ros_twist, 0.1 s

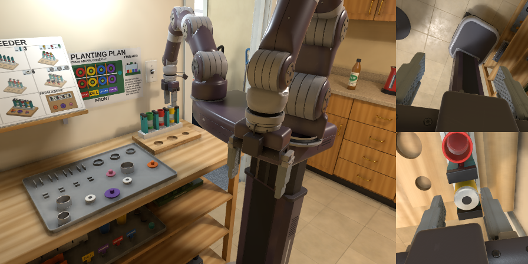R -45 -643 1056, -1 -1 -100, 12 -99 1, 49. L 278 254 1215, 0 0 -100, 29 -96 0, 94. Base. Camera 651 559 1538, -54 -73 -42, -81 58 3

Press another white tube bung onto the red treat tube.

right_twist: {linear: {x: 0.168, y: 0.146, z: 0.002}, angular: {x: 0.00, y: 0.00, z: 0.00}}
right_gripper: {position: 0.049}
left_twist: {linear: {x: 0.000, y: 0.000, z: 0.000}, angular: {x: 0.00, y: 0.00, z: 0.00}}
left_gripper: {position: 0.094}
cmd_vel: {linear: {x: 0.000, y: 0.000}, angular: {z: 0.00}}
